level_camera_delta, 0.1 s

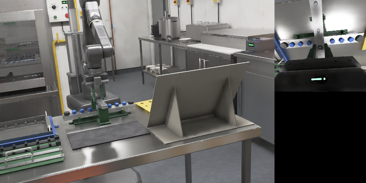R -223 420 1490, 0 100 0, 95 0 32, 28. Base. Camera 524, -2 26 97, 100 8 0

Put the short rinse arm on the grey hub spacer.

R500508500500500500472 B500500500
